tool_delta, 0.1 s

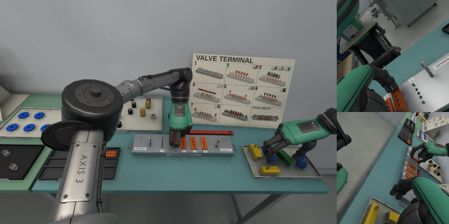R 371 423 275, 1 100 0, -100 1 7, 68, tips 15 5 124, 24 89 126, 6 89 125, -10 40 66, -21 39 60. L 39 469 370, 0 100 -1, -2 1 100, 40, tips 15 -19 124, 23 -73 125, 6 -75 125, -10 -42 56, -22 -41 51. Base. Camera 535, 3 68 73, 100 -4 0

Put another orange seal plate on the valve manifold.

R500500500500500500501t500500500i500500500m500500500r500500500l501500500 L501500500500500500485t501493499i500502500m500503500r500500500l500500500 B500500500
